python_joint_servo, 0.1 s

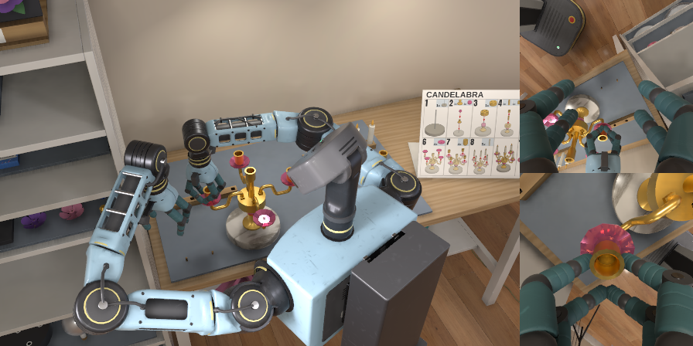R joints 100 3 -93 64 100 -93 -151, 512 27 216, -1 -2 -100, -85 -52 2, 24, tips 19 -19 129, 19 21 130, -19 5 125, -19 -5 125. L joints 125 62 -90 115 -61 104 93, 383 222 359, 6 -9 -99, 81 58 0, 65, tips 18 40 131, 19 -41 131, -19 -40 131, -19 40 131. Torso joints 646. Base. Camera -411 583 1285, 57 -46 -68, -65 -76 -3
right.servo_j([1.750, 0.051, -1.627, 1.119, 1.751, -1.629, -2.627])
right.gripper.move(0.024)
right.move_thumb(0.019, -0.019, 0.129)
right.move_index(0.019, 0.021, 0.130)
right.move_middle(-0.019, 0.005, 0.125)
right.move_ring(-0.019, -0.005, 0.125)
left.servo_j([2.183, 1.081, -1.578, 2.001, -1.070, 1.813, 1.631])
left.gripper.move(0.065)
left.move_thumb(0.018, 0.040, 0.131)
left.move_index(0.019, -0.041, 0.131)
left.move_middle(-0.019, -0.040, 0.131)
left.move_ring(-0.019, 0.040, 0.131)
torso.move(0.646)
base.move(0.000, 0.000, 0.000)

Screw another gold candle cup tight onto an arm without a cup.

right.servo_j([1.761, 0.016, -1.660, 1.044, 1.774, -1.616, -2.106])
right.gripper.move(0.009)
right.move_thumb(0.019, -0.006, 0.126)
right.move_index(0.019, -0.002, 0.122)
right.move_middle(-0.019, -0.001, 0.123)
right.move_ring(-0.019, 0.001, 0.123)
left.servo_j([2.182, 1.081, -1.579, 2.003, -1.071, 1.811, 1.632])
left.move_thumb(0.019, 0.041, 0.131)
torso.move(0.647)
